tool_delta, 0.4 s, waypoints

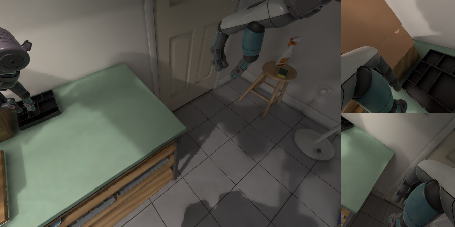R 149 237 341, 0 100 1, -60 -1 80, 22, tips 21 36 153, 30 80 154, 6 79 154. L -539 424 364, 1 100 0, 98 -1 20, 9, tips 21 -37 153, 23 -79 155, 8 -55 93. Base. Head -15 51. Camera 529, 0 78 62, 100 0 0

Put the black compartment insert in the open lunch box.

R500500500500500500500t500500500m500500500 L597464533501501449501t500500500i500500501m500500500
